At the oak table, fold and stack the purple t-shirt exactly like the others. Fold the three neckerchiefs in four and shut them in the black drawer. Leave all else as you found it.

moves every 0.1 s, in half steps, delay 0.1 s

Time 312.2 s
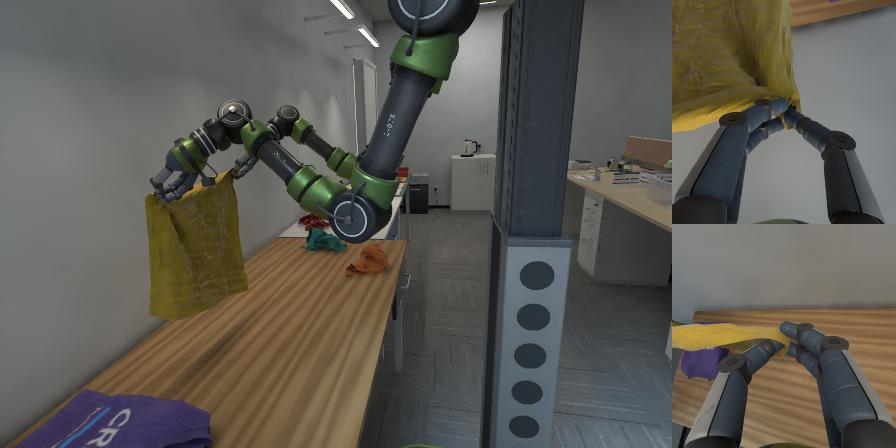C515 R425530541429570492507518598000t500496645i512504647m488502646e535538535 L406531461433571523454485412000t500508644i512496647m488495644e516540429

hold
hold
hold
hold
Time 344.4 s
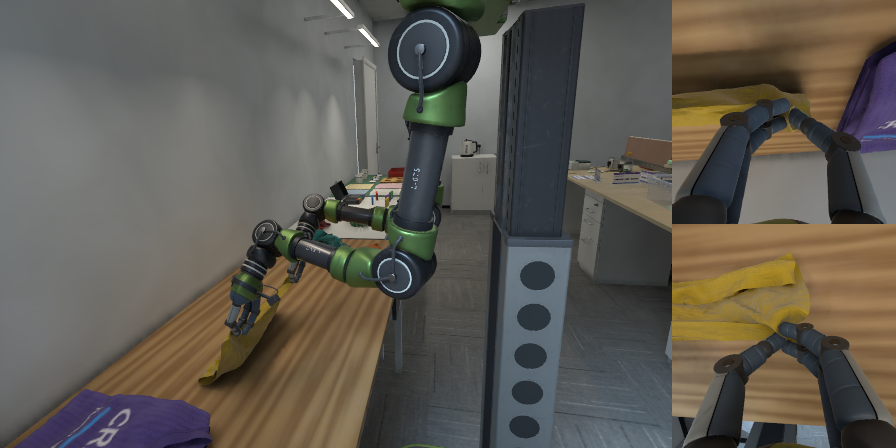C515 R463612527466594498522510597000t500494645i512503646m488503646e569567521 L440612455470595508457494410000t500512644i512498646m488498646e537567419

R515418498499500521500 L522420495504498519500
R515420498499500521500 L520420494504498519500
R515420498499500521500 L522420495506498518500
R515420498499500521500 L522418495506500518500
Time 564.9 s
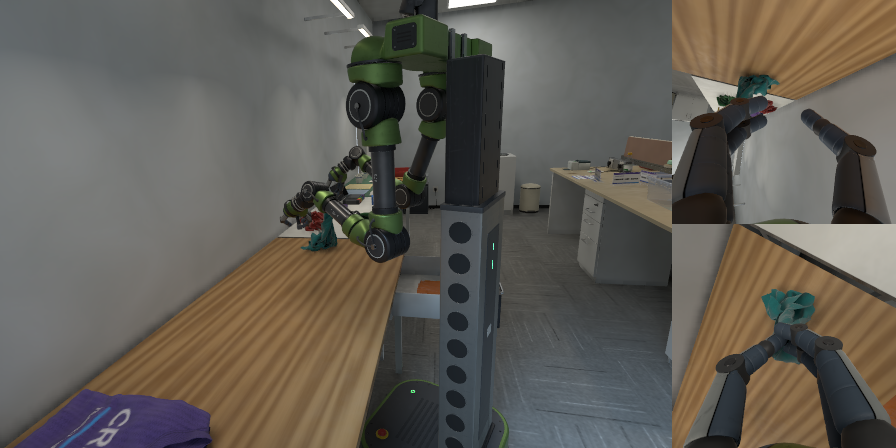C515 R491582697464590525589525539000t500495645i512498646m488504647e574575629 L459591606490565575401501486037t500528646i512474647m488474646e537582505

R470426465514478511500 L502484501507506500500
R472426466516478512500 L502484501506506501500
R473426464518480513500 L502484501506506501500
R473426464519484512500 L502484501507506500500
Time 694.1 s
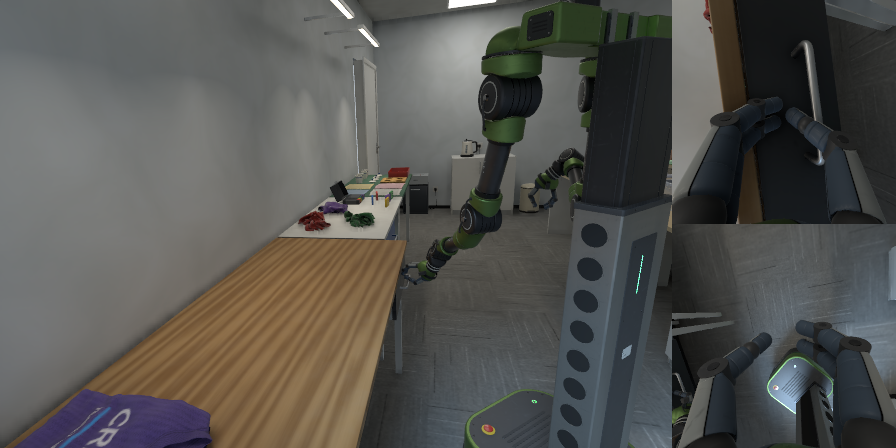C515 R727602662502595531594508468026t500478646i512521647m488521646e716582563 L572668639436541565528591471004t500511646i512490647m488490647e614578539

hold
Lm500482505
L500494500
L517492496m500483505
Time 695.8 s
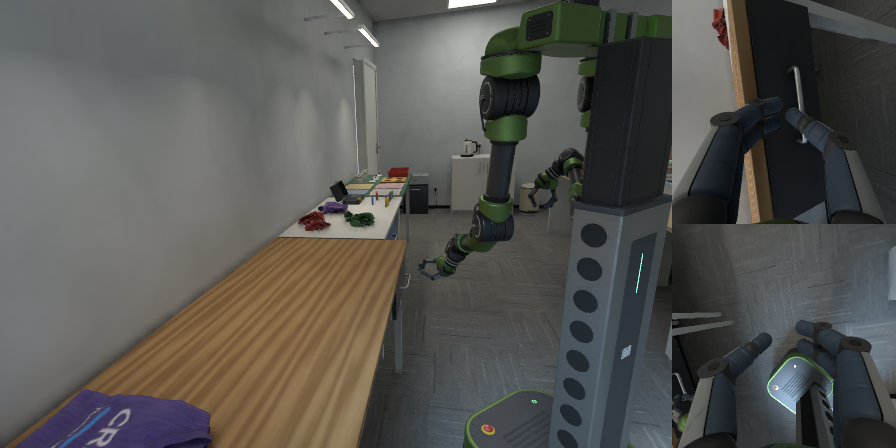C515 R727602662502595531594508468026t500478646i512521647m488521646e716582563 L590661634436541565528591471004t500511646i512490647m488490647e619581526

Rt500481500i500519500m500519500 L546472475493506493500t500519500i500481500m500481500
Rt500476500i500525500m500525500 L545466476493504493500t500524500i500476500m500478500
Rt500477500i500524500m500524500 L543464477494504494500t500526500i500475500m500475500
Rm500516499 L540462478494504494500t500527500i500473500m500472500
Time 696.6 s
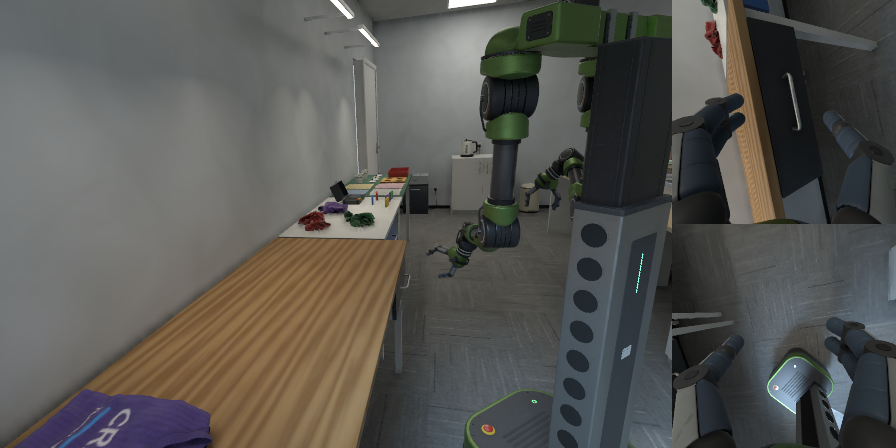C515 R727602662502595531594508468092t500445646i512554647m488554647e716582563 L604650626443550565533586462091t500555646i512447647m488447647e620582514

L535454474492504495500
L534452476493504496500
L530452474494504494500
L529450473494504494500
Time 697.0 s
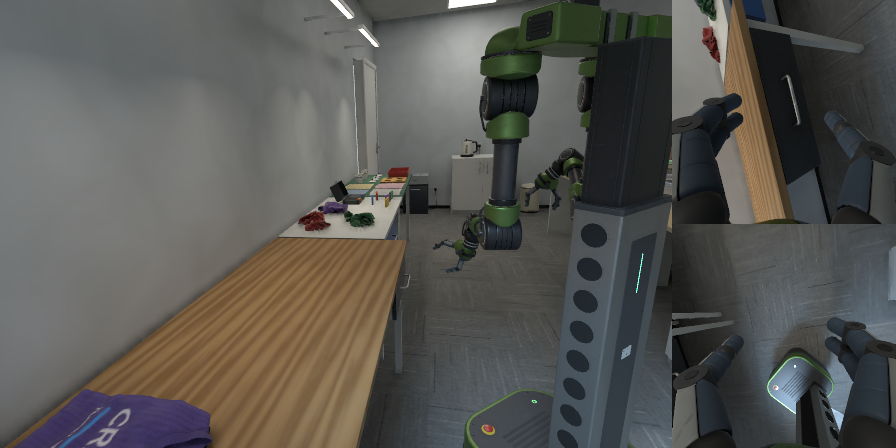C515 R727602662502595531594508468092t500445646i512554647m488554647e716582563 L610643622446555564535584458092t500555646i512446647m488446647e619582510

L529448473494504494500
L527446472493502493500
L526446474494502494500
L523446474493504496500
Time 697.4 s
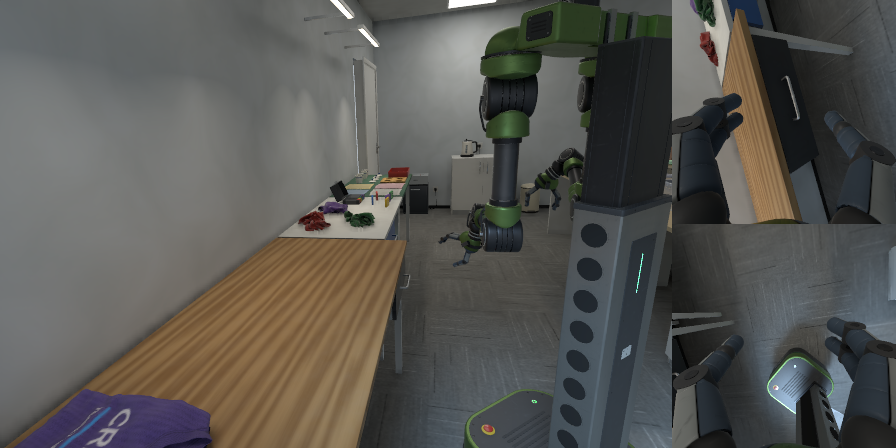C515 R727602662502595531594508468092t500445646i512554646m488554647e716582563 L615634618450559563537580454092t500555646i512446647m488446647e618582507

L514462481495502497500
hold
hold
L501498498
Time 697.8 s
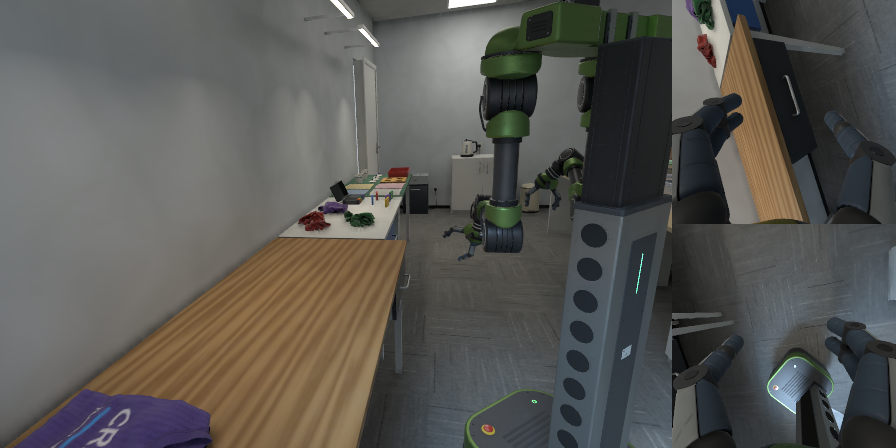C515 R727602662502595531594508468092t500445646i512554646m488554647e716582563 L618628615451562562538578451092t500555646i512446647m488446647e618582506

hold
hold
hold
hold
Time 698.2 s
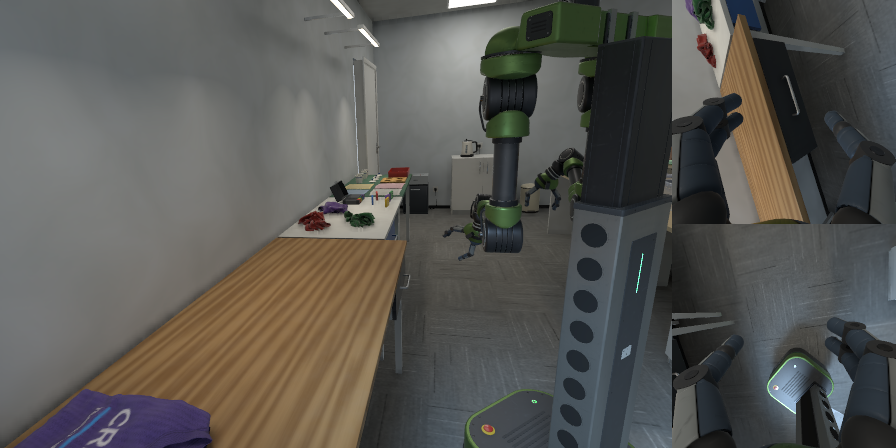C515 R727602662502595531594508468092t500445646i512554646m488554647e716582563 L618628615451562562538578451092t500555646i512446647m488446647e618582506

hold
hold
hold
hold
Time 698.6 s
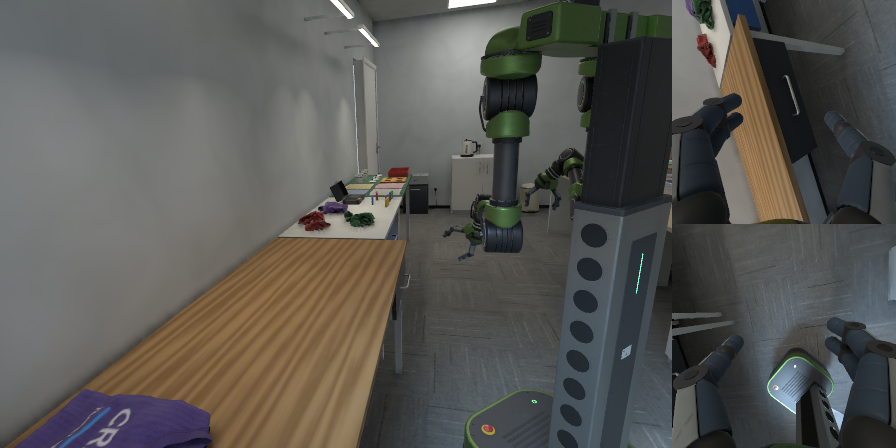C515 R727602662502595531594508468092t500445646i512554646m488554647e716582563 L618628615451562562538578451092t500555646i512446647m488446647e618582506

done
